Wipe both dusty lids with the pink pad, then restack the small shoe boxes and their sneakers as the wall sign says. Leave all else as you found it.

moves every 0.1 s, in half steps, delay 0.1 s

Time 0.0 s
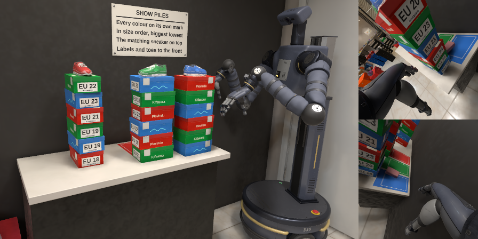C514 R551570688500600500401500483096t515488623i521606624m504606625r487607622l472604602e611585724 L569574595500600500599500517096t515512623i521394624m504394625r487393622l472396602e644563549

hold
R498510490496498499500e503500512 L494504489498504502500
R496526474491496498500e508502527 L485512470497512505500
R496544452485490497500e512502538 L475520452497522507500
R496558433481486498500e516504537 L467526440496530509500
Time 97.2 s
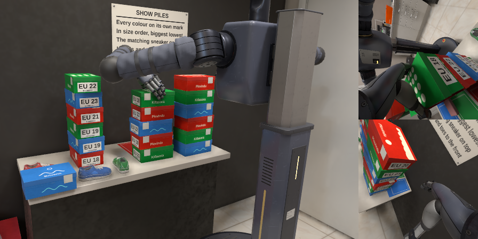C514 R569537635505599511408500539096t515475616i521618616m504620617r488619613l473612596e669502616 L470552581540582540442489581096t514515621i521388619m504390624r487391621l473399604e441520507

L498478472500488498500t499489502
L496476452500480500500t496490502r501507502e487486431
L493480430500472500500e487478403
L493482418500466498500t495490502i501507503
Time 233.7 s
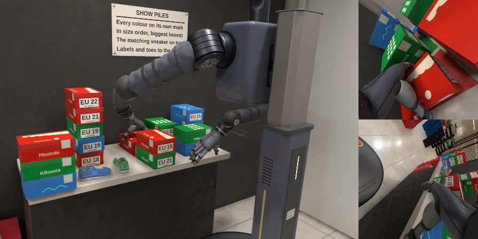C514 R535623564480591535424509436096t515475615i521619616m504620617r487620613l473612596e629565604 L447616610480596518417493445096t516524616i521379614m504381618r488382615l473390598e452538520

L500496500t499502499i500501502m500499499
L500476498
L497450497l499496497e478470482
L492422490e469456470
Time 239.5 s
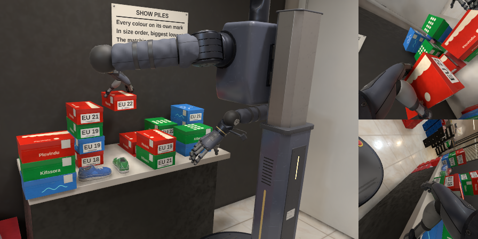C514 R534623564480591535424509436096t515475615i521619616m504620617r487620613l473612596e629565604 L432563595470591528419490443096t515517620i521391621m504393625r488394622l472397602e438513494

L546584541
L543584540
L541584538
L538582535t497493502r500506502e517534539
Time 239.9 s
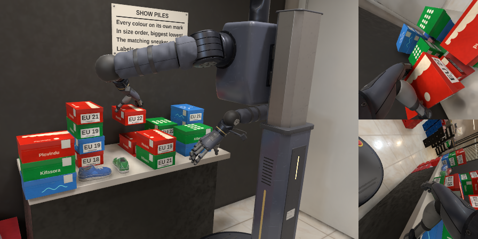C514 R534623564480591535424509436096t515475615i521619616m504620617r487620613l473612596e629565604 L443585606470591528418491443096t515516620i521391621m504393625r488394622l472397602e441522504

L528568525502498500500e513524532
L516550515e512524518
L507524505e506514511
Le501504504
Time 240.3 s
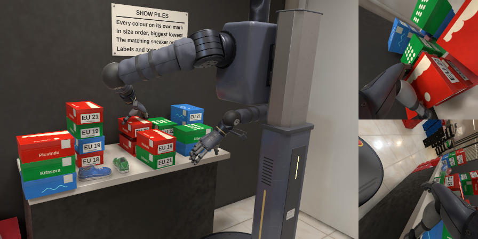C514 R534623564480591535424509436096t515475615i521619616m504620617r487620613l473612596e629565604 L447596610470591528419491442096t515517620i521391621m504393625r488394622l472397602e444527509

L500496500
hold
L500500500
L498508498500502500500
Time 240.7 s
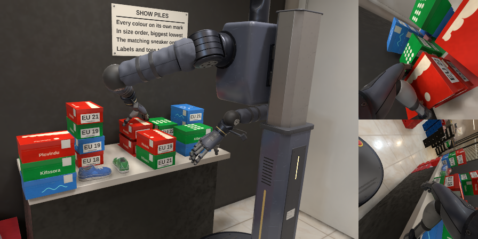C514 R534623564480591535424509436096t515475615i521619616m504620617r487620613l473612596e629565604 L447596610470591529419491442096t515517620i521391621m504393625r488394622l472397602e444528509

L498516498t498494501i500505502m500506501r500505501l500501501
L500514500498502500500t499498501i500502501m500502501r500502500l500500501
L500508500t500501500i500499500m500499500r500499500l500499499
L500504500t500502499i500498499m500498499r500497499l500497498
